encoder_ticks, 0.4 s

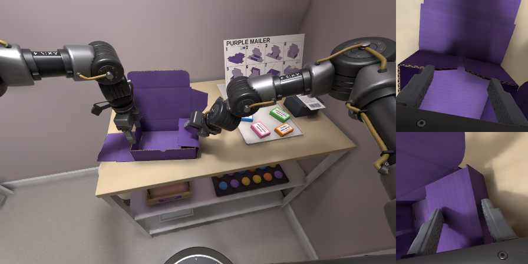R joints 96 19 -113 108 -38 -30 -1, 579 -18 921, 51 41 -75, -2 -87 -49, 53. L joints 103 23 -114 89 -71 12 62, 571 209 921, 1 -1 -100, 100 -5 1, 74. Torso joints 716. Base. Head -4 49. Camera 125 -6 1410, 66 -4 -75, -7 -100 0
3144,2266,763,3278,1612,1708,2034,53,3217,2315,755,3061,1237,2183,2758,74,716,0,0,2048,2005,2601

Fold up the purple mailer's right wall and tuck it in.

3159,2133,722,3191,1475,1736,2102,40,3205,2310,747,3042,1244,2187,2744,74,716,0,0,2048,2006,2601
